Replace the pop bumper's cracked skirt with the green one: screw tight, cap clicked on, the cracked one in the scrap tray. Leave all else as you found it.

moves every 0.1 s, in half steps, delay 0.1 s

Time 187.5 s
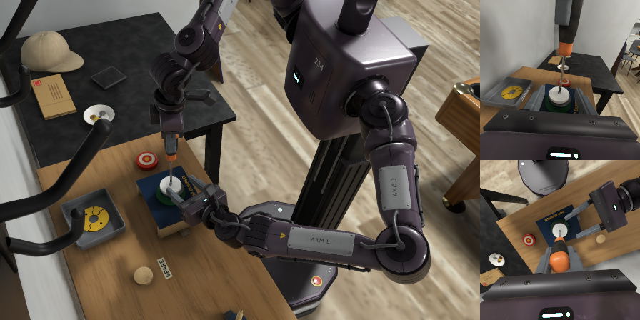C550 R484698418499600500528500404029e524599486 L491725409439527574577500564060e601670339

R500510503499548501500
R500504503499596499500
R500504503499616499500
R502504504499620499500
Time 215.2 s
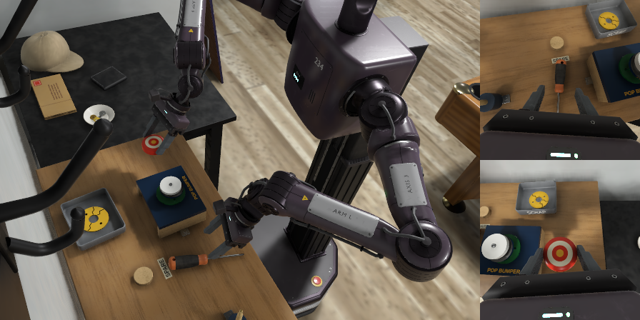C550 R469735450455582465439500579067e491649544 L512739376448585488478501598061e608667339

R568472449501480499500 L480422498
R568488449500480500500 L480424498
R568498449499480501500 L480426498500500500500e469480498
R562502452500482500500 L483432498
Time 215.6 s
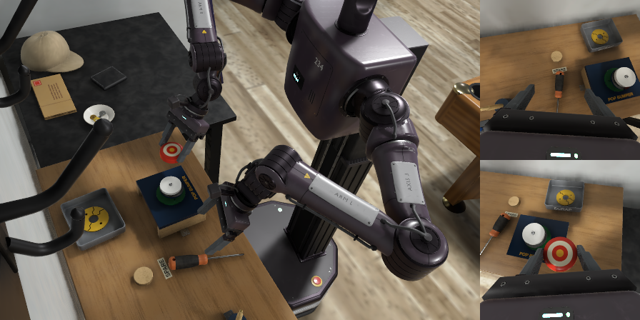C550 R484730438461582459427499569067e489646535 L508723375448585488478500598101e603664338

R554502460499484499500 L486442498
R535500475499490499500e496498472 L492462500
R518500490500494500500 L496480504
L499492504
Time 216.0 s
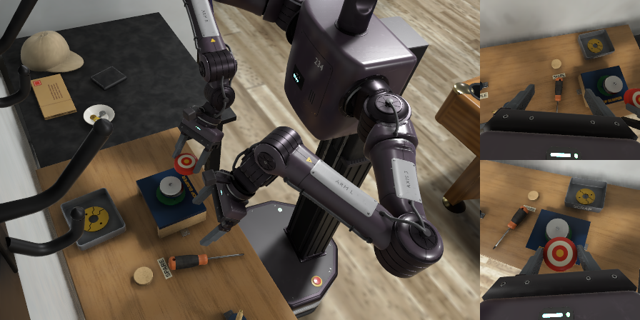C550 R493730430465582455421500561067e487646525 L505712374448585488478500598101e599660338

hold
hold
hold
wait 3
L503500503
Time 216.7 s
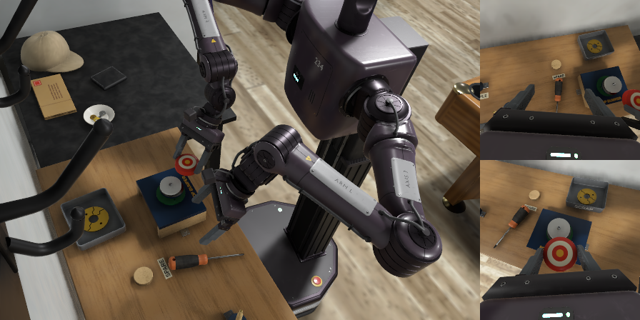C550 R493731430466582455421500561067e487646525 L505712375448585488478500598101e598660338

hold
hold
hold
R496498493
R487498482
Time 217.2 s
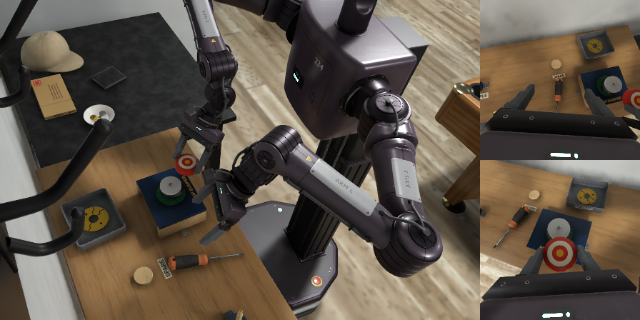C550 R493731430465582455421500561067e487646525 L505712375448585488478500598101e598660338

R474500467
R465502456
R466502454
R471504461
